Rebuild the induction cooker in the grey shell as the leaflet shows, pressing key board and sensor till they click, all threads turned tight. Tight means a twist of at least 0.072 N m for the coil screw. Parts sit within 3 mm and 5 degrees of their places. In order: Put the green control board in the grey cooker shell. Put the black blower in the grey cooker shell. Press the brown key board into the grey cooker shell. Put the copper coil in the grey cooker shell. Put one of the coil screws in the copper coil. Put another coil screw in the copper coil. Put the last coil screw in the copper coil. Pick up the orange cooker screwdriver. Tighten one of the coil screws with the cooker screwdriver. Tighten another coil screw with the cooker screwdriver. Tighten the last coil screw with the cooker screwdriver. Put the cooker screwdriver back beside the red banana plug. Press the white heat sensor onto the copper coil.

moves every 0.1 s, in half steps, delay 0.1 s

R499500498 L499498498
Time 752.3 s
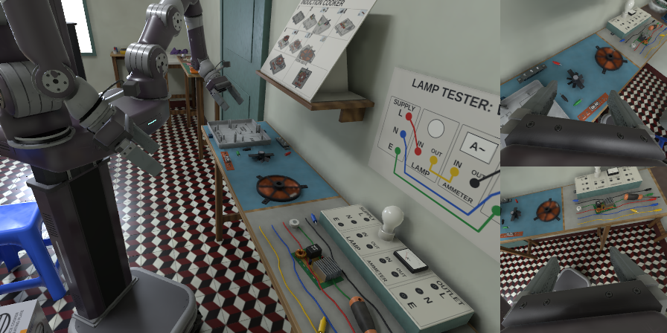C530 R446582391562575521531500405094e390474395 L485598547564566460446502416094e438496547

R512510485500502500500
R530528464500504500494
R543542449501504497500
R553548439501506497497
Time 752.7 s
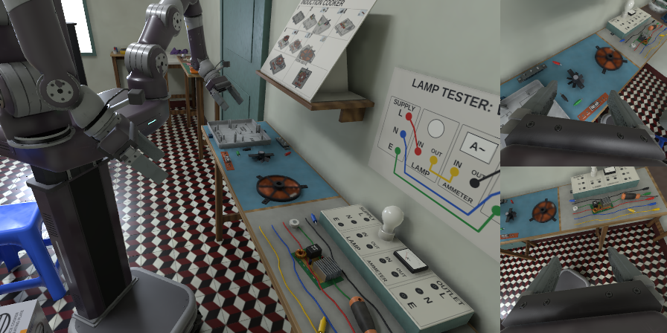C530 R451586386563575520530500405088e395477391 L484598547564565460446502416094e438496547

R555552434499508498500
R554552437499508498497
R554552437499508498500
R555552434497508499496
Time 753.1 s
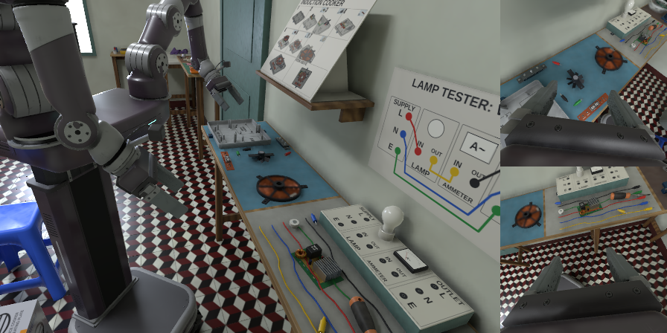C530 R463598373565574518525501403082e409487377 L485598547564566460446502416094e438496547

R555552434497508499500
R555550434499510498497
R553550435499510498500
R554552437499508498497
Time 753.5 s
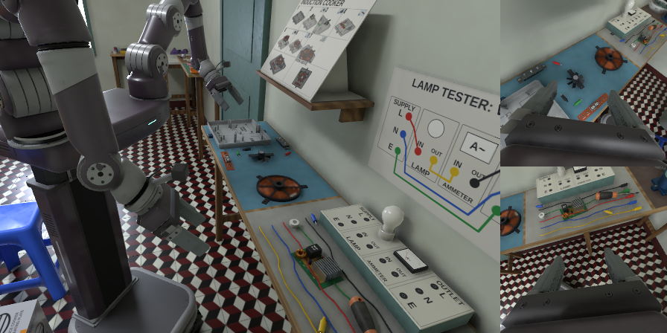C530 R476610359566574514520501402075e420500367 L485598547564566460446502416094e438496547

R556552436499508498500
R553550435499508498497
R553550435499508498500
R554550437499508496497
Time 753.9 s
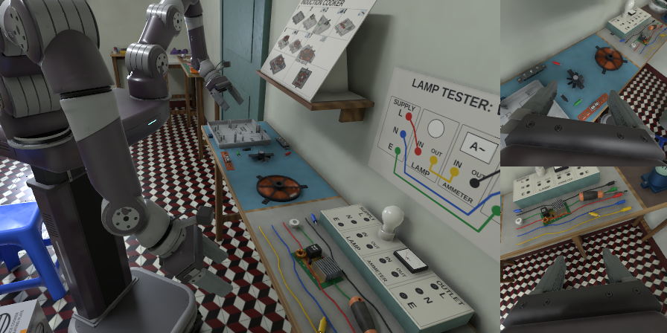C530 R488622345567573511515501401069e428514358 L485598547564566460446502416094e438496547

R555550434497508497500
R555550434497508499497
R551546440499508498500
R545542446499508498500
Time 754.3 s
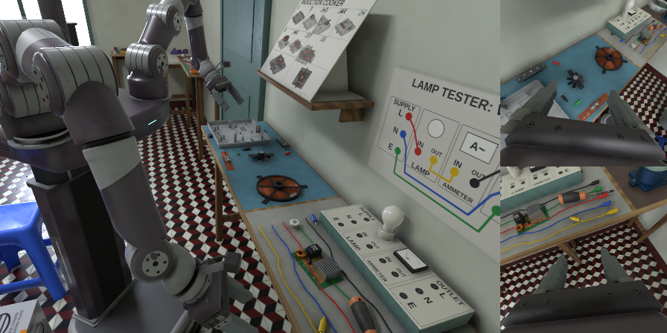C530 R500634331568573507510501401063e434530352 L485598547564566460446502416094e438496547

R531528462
R510508481497504499500
R500498494
hold
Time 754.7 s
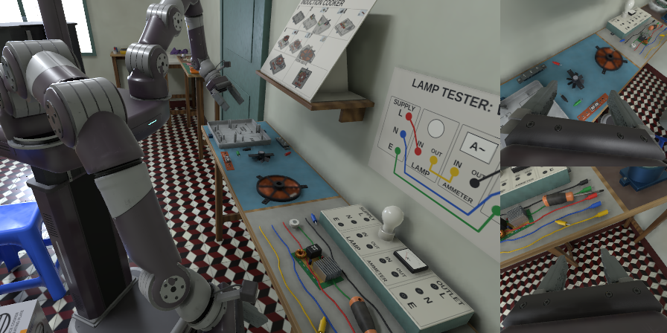C530 R506639325569572505507500400063e437540350 L485598547564566460446502416094e438496547

hold
hold
hold
R497498499
hold
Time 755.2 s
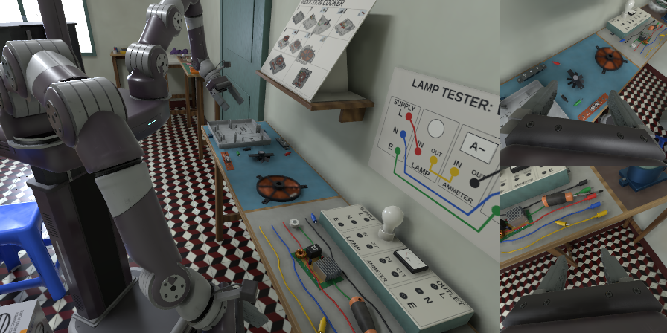C530 R506639325569572504506500400063e437540350 L485598547564566460446502416094e438496547

R497496499
hold
hold
B500500501
B500500510
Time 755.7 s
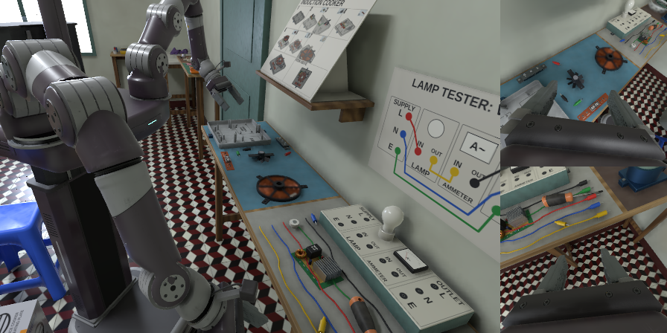C530 R506639325569572504506500400063e437540350 L485598547564566460446502416094e438496547

B500499526
B500498542
B500497554
B501497562
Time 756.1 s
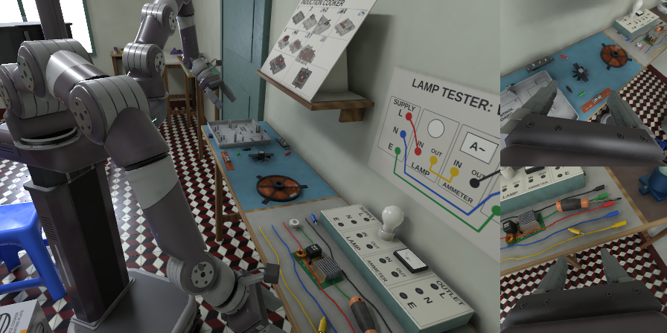C530 R517639336568572511516500401063e444540353 L475598556568566467454502411094e431496550

B501497566
B500497565
B500497558
B500498547
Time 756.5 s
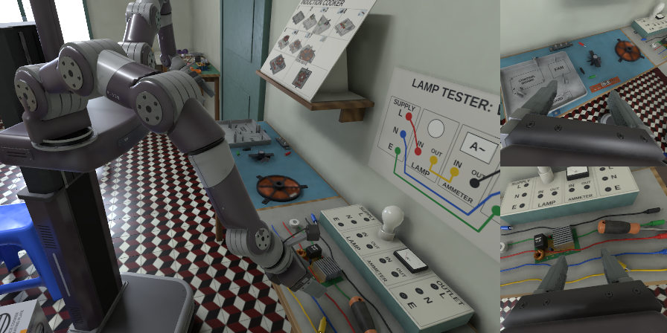C530 R537639363565572524535500406063e462540366 L453598570573566481473502404094e410496556

B500499533
B500499517
hold
R499500498502500499500
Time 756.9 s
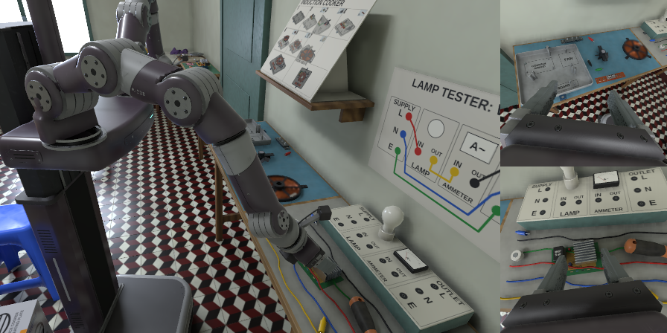C530 R544639376562572529543500410063e470540374 L442598575574566487481502402094e399496557

hold
R497498499
hold
hold
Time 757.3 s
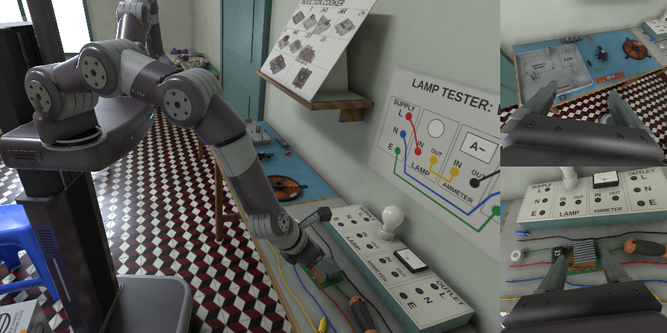C530 R544639376563572530543500410063e470540373 L442598574574566487481502402094e399496557

R513520506
R525540512
R528538513
R525528510
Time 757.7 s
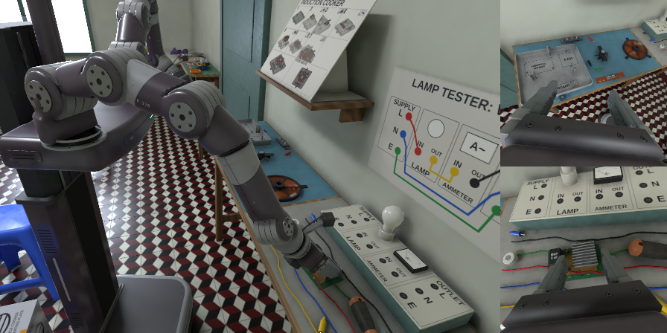C530 R547645377562572530543500410063e472546375 L442598574574566487481502402094e399496557

R518522509
R515518507
hold
hold
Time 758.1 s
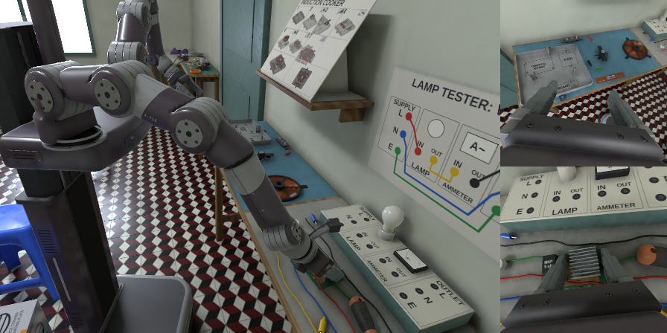C530 R551650379562572530543500410063e473554377 L442598574574566487481502402094e399496557

hold
R498500501
hold
R499498498500502500460
R499498498500502500460
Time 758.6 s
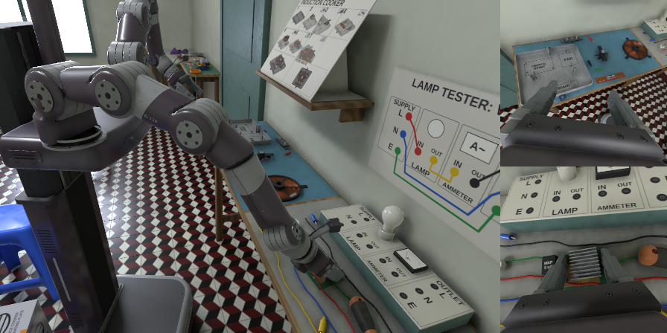C530 R552650380563572530543500410063e473555377 L442598574574566487481502402094e399496557

R497498499500500500460
R497498499500498500490
R497494499500500500490
R497476499500500500490
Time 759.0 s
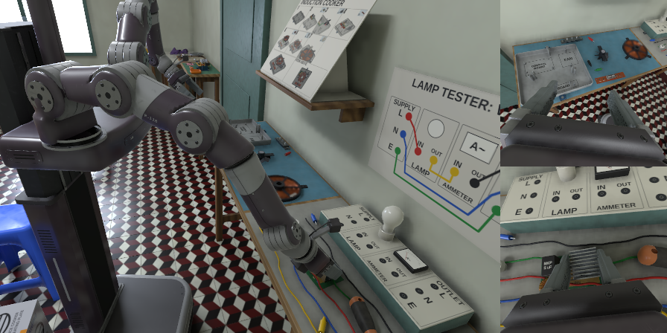C530 R552650379563572529542500409049e473555377 L442598574574566487481502402094e399496557

R499456498
R499446498
R497448499
R496466501
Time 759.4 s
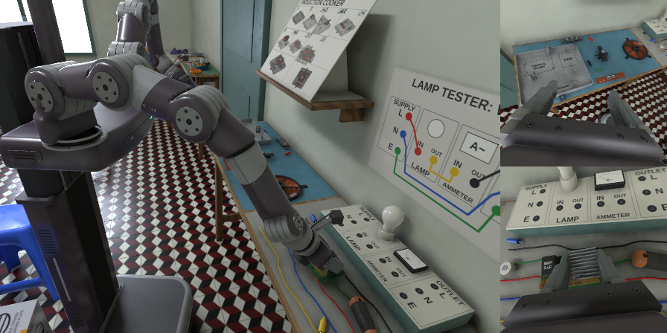C530 R552642379563572529542500409049e473547377 L442598574574566487481502402094e399496557

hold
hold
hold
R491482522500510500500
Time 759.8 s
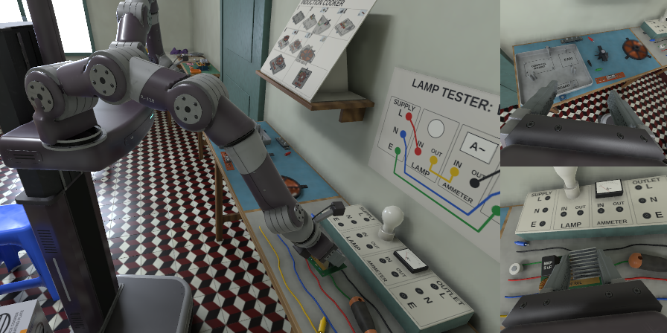C530 R552638380563572529542500409049e473543377 L442598574574566487481502402094e399496557

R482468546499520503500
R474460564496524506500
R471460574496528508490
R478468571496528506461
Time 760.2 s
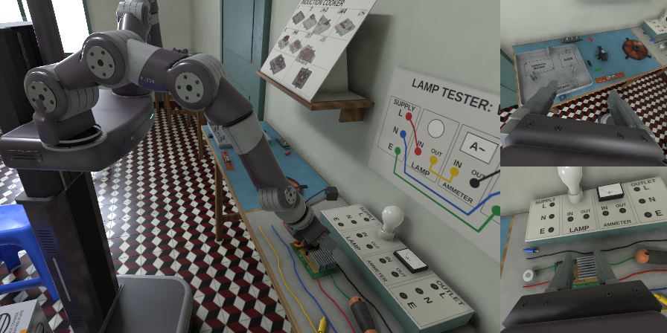C530 R549633388565574520531499405039e471534386 L442598574574566487481502402094e399496557

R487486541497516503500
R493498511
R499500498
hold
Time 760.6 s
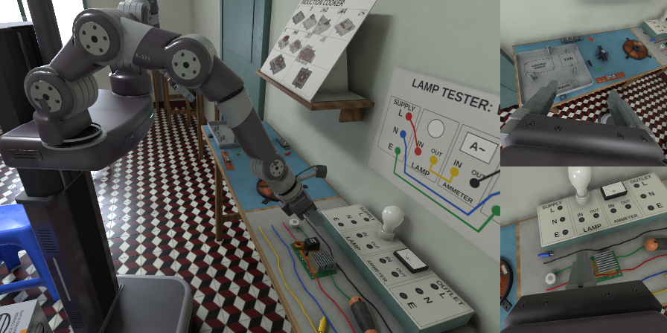C530 R546629398565576510518497402000e467529396 L442598575574566487481502402094e399496557

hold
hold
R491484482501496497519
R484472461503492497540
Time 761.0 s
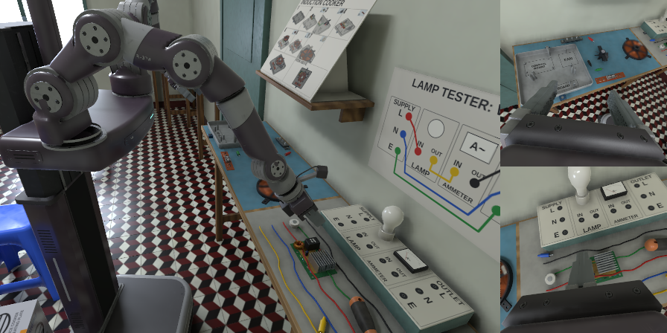C530 R546629398564576510518498402000e468529396 L442598575574566487481502402094e399496557

R480462448503490497535
R478460444504488494524
R480462448504488494500
R482470460503490497500
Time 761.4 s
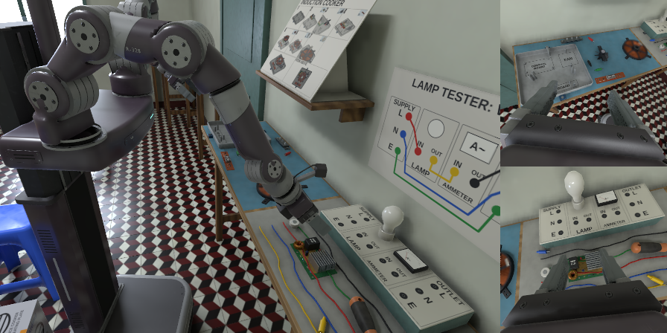C530 R543621388566573517525499403063e466522387 L442598574574566487481502402094e399496557

R489482476
hold
R499498498
hold
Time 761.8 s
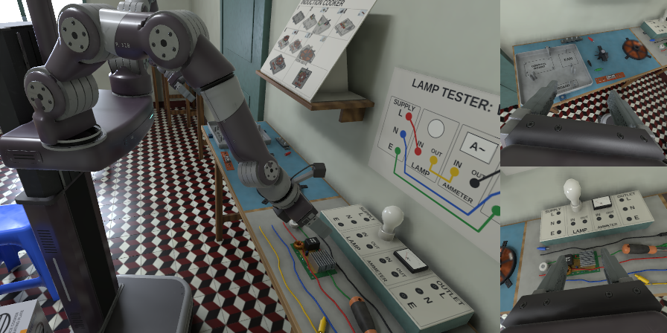C530 R540617383566572521530500404063e464518382 L442598574574566487481502402094e399496557

R497500499
R497508499e500508500 L497506499e500508500
R497522499e500524500 L497522499e500524500
R497536499e500538500 L499538498e500538500
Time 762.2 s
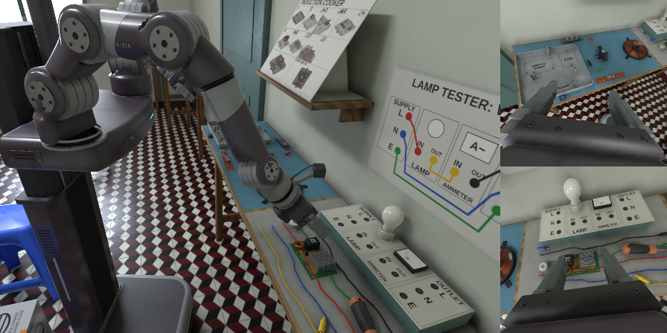C530 R540618383566572520529500404063e464519382 L442599575574566487481502402094e399497557

R499546498e502548499 L499546498e501546504
R499548498e504548499 L497546499e499546504
R497544499e502544499 L497542499e499544503
R497540499e500540500 L497538497e500540500
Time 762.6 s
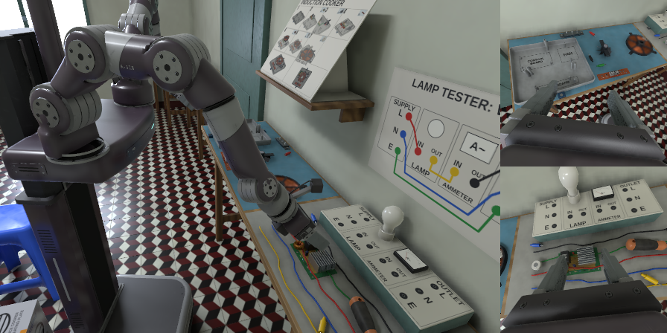C530 R540628383566572520529500404063e464529382 L442609575574566487481502402094e399507558

R497536499e500538500 L497536497e500538500
R497536499e500538500 L499536498e500538500
R497528499e498532501 L499528498e501532496
R499516498e496520501 L497516499e501520491
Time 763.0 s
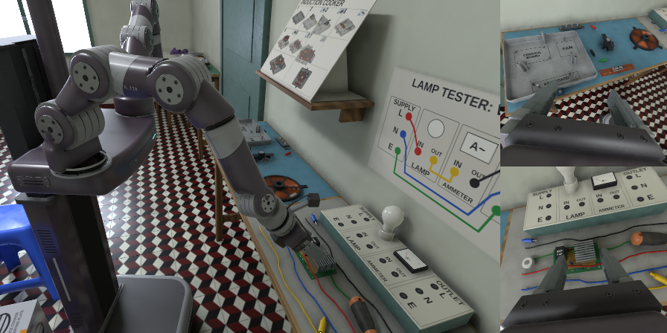C530 R540637383566572520529500404063e465538382 L442618574574566487481502402094e399515558

L497502499
hold
hold
hold
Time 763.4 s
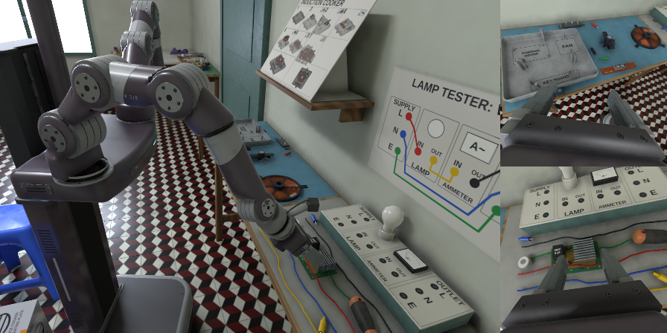C530 R540639383566572520529500404063e464540382 L442620574574566487481502402094e399518557

R500502500
R516518503
R530534508
R533538510
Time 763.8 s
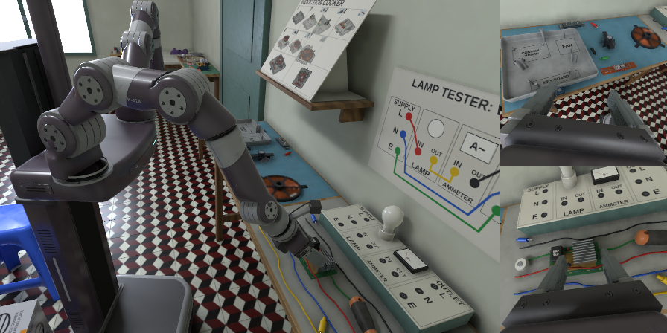C530 R543642383566572520529500404063e465542383 L442620575574566487481502402094e399518557

R529532509
R522524507
R517516505
R510508503
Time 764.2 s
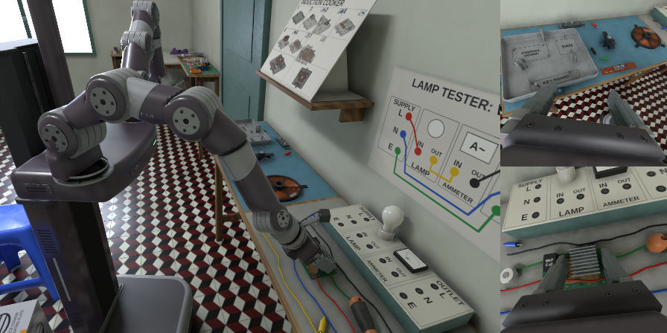C530 R549649385566572520529500404063e470551384 L442620574574566487481502402094e399518557

hold
hold
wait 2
R497500499500500500460
R497500499500500500460
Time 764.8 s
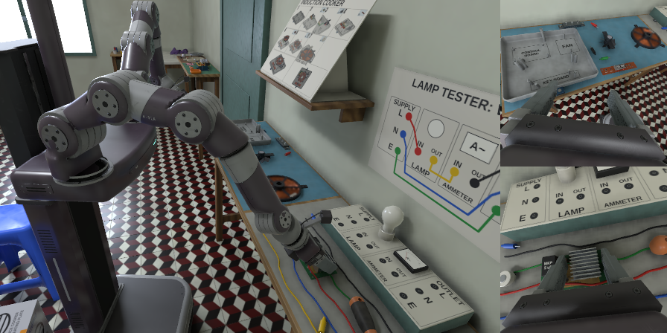C530 R550650386566572520529500404063e470553384 L442620574574566487481502402094e399518557

R497498499500500500460
R499498498500500500490
R499486498500500500490
R497466499500500500490
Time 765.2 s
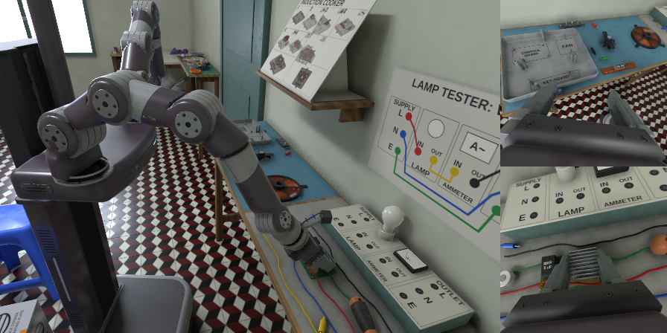C530 R550650386566572520529500404049e471553384 L442620574574566487481502402094e399518557

R497450499
R497444499
R497456499
hold
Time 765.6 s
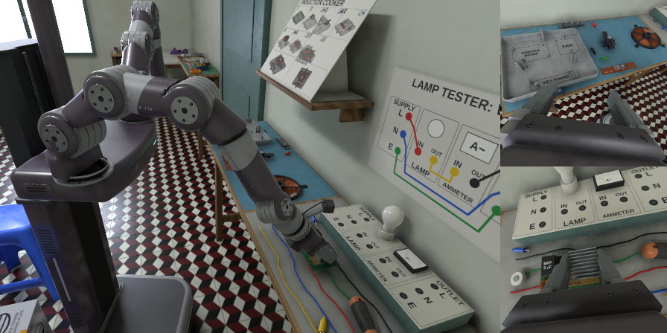C530 R550641386566572520529500404049e469545385 L442620574574566487481502402094e399518557

R499496498
hold
hold
hold
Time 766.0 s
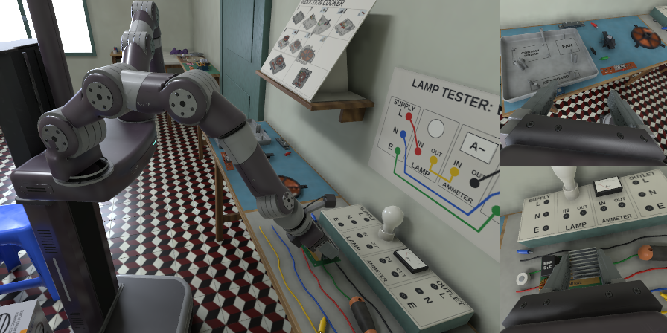C530 R550639386566572520529500404049e468543385 L442620574574566487481502402094e399518557

R496496499502500499500
hold
hold
hold
R493480522498508501500
